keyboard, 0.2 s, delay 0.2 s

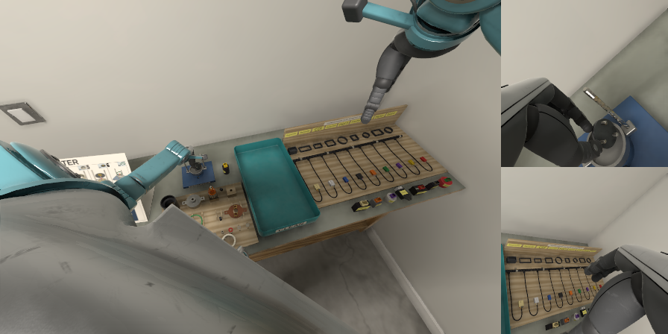R 225 203 310, 0 100 0, 55 0 84, 96, tips 15 -12 123, 21 106 124, 4 106 125. L -258 693 546, 4 100 0, 27 -1 -96, 5, tips 16 -33 123, 16 -62 124, 6 -44 67. Base. Camera 780, 0 79 61, 100 0 0

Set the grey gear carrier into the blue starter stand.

L> x3 thumb 1 -2 0 index 1 1 0
